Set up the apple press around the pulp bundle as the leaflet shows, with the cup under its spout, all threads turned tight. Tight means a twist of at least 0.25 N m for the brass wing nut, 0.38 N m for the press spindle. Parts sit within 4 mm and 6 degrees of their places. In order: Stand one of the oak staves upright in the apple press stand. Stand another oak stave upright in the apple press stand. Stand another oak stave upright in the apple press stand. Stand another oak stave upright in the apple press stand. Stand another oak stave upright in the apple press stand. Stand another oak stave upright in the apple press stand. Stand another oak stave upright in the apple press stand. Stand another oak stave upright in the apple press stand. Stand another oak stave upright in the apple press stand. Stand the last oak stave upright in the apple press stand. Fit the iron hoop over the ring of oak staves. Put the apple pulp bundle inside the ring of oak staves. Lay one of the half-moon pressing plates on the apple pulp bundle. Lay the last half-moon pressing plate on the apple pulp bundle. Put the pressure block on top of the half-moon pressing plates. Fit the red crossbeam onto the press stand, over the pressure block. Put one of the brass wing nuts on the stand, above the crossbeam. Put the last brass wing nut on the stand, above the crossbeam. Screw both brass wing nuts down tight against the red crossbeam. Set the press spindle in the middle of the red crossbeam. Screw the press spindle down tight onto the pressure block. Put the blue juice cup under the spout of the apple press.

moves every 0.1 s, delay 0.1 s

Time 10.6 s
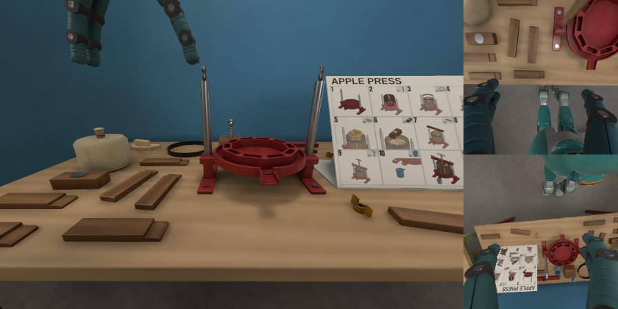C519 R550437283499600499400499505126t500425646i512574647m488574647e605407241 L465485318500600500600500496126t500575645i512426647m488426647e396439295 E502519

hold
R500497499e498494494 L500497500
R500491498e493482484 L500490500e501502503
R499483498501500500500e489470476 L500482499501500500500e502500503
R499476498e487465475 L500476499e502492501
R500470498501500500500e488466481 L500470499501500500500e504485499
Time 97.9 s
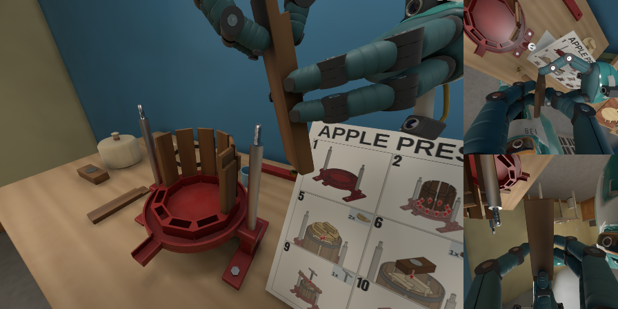C528 R513506291405529490506488401031t500477644i512525646m488525646e626468253 L505493293530595492595471508012t500515646i512486647m488486647e420465289 E500528

Lt500474486i500517492m500516492
Lt500467480i500524488m500523488
Lt500469481i500524488
hold
Li500524488m500523489 B500501499
L500500500 B500503497
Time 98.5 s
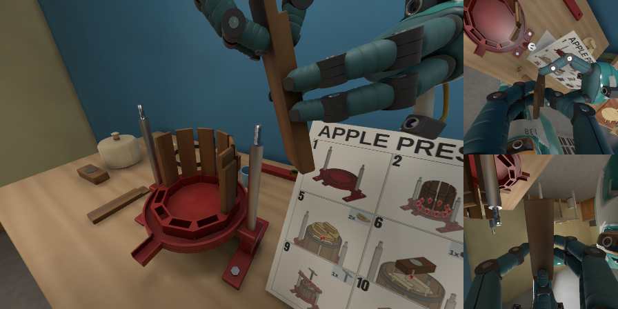C528 R512505291405529490506488401031t500477644i512525646m488525646e626468253 L505493293530595492595471508008t500512645i512487646m488487646e420465289 E500528

B500506494
B501509491
B501513488
L499500500 B501516486
B501518483
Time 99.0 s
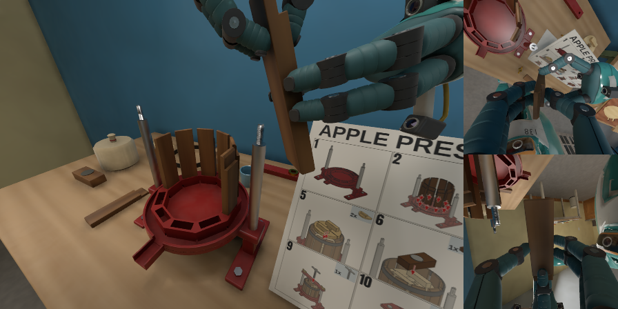C528 R512506291405529490506488401031t500477644i512525646m488525646e626468254 L505493293530595492595471508007t500512645i512487646m488487646e420465289 E500528

B501521480
B501524477
B502526474
B502528472
B502531471
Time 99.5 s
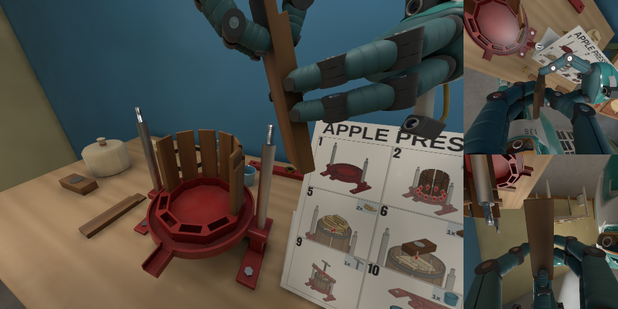C528 R512506291405529490506488401031t500477644i512525646m488525646e627468255 L505493293530595492595471508007t500512645i512487646m488487646e421465288 E500528

B502532469
B503534467
B503536466
B503536465
B503537464
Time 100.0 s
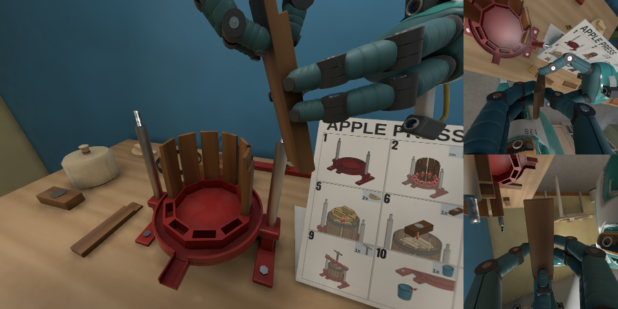C528 R512506291405529490506488401031t500477644i512525646m488525646e627468255 L505493293530595492595471508007t500512645i512487646m488487646e421465288 E500528

B503538463
B503539463
B503539463
B503539463
B503538463
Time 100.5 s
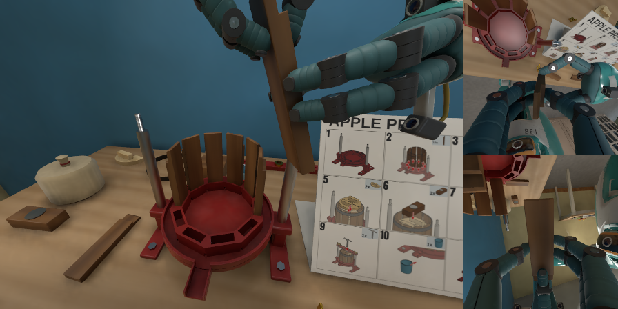C528 R512506291405530491506488401031t500477644i512525646m488525646e628468255 L505493293530595492595471508007t500512645i512487646m488487646e421465288 E500528

B503537463
B503536464
B502536466
B502535467
B502532469
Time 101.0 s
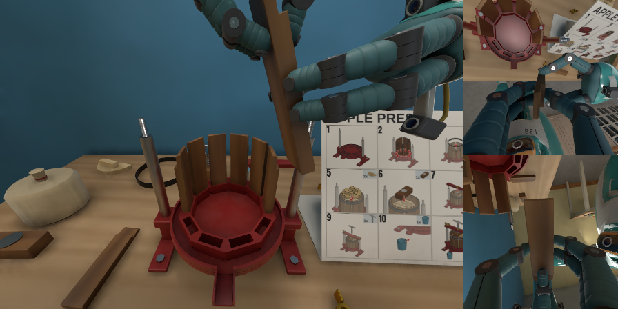C528 R512506291405529490506488401031t500477644i512525646m488525646e627468255 L505493293530595492595471508007t500512645i512487646m488487646e421465288 E500528

B503530470
B502529472
B502527475
B502524477
B501521479
